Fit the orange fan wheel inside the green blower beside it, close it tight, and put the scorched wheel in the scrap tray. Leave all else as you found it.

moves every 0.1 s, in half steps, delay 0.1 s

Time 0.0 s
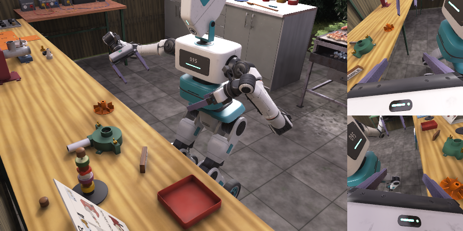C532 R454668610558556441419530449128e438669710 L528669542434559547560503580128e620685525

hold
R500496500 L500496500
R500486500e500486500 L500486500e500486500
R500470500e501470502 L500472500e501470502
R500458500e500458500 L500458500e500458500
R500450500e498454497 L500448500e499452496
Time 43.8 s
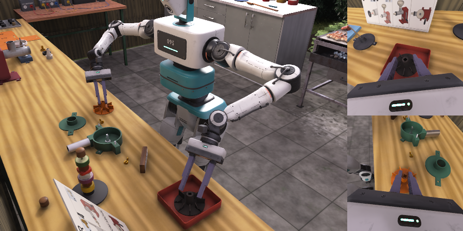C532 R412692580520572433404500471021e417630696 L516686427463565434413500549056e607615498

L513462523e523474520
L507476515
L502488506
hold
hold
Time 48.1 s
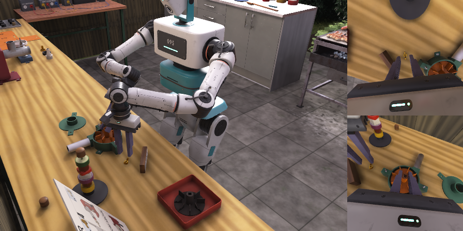C532 R428684510459572444420501560021e416648610 L455690478500600500407500536032e527640489

R501530502503500498500
R501534502
R502536503
R502534503505500496500
R502532503
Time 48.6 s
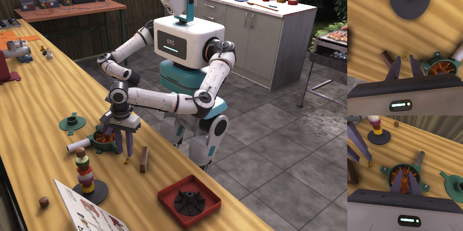C532 R428690510459572444420501560021e417650611 L455690478500600500407500536032e527640489

R504526505
hold
hold
R501518502504500499500
R501510502
R500504500502500499500
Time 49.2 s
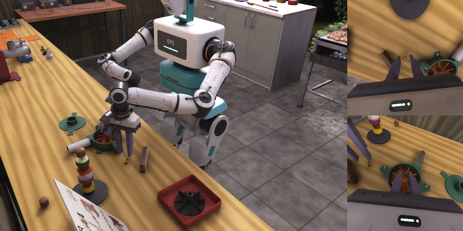C532 R428690510459572444420500560021e417650611 L455690478500600500407500536032e527640489

R500500500502500499535
hold
hold
hold
hold
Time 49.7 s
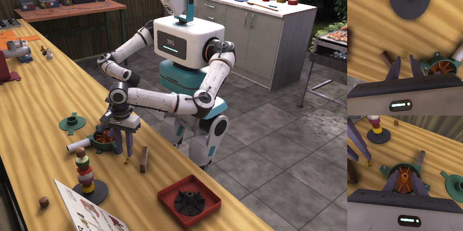C532 R428690510459572445420500560056e417650611 L454690478500600500407500536032e527640489

R499500498
R500496500
R507482510
R513464523500500500540
R510444540498500501540
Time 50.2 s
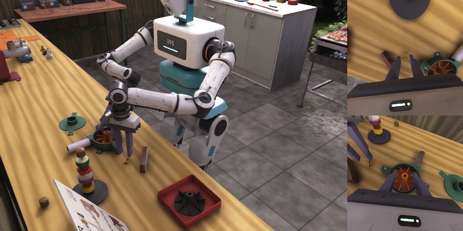C532 R429685512459572445420500560056e416649611 L454690478500600500407500536032e527640489

R496432554498500501540
R462444565498498501540
R425462570498498501540
R408482571497496502540
R407496569497496502525
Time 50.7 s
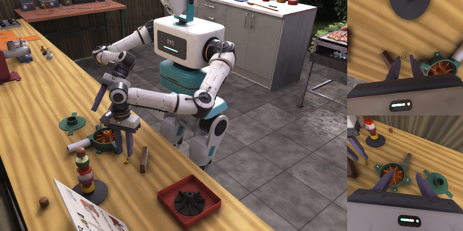C532 R417673529459570442419501558096e406644631 L454690478500600500407500536032e527640489

R408512571497498502500e479486624
R408524568495498504500e491486623
R414536566496496505500e502488614
R419540559496496505500
R432538550497498502500
